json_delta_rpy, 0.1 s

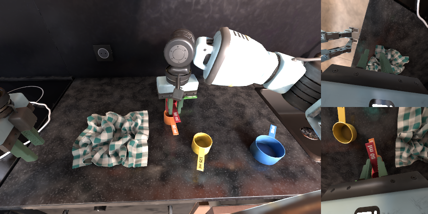R 496 -135 1029, 0 0 -100, 6 100 0, 17. L 400 235 1070, 0 0 -100, 100 0 0, 32. Base. Head -12 44. Camera 162 -17 1379, 70 -15 -69, -21 -98 0

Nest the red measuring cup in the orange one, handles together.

{"right": {"position": {"x": -0.4, "y": -0.8, "z": -3.0}, "grip": 0.08}}
